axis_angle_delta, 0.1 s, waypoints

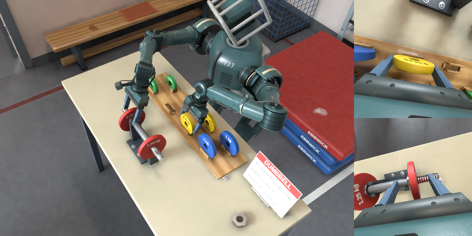R 596 22 155, 37 0 -93, 0 -100 0, 77. L 381 134 62, 28 -7 -96, 0 -100 8, 95. Base. Camera 937 890 1199, -35 -54 -76, -84 54 0

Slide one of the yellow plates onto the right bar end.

right position: -0.1 0.0 0.1; rotation: -0.49 0.79 -0.37 0.4; gripper: 11.0
left position: 0.4 0.3 3.3; rotation: -0.18 -0.80 -0.57 0.6; gripper: 8.5
base: 0.0 0.0 0.0
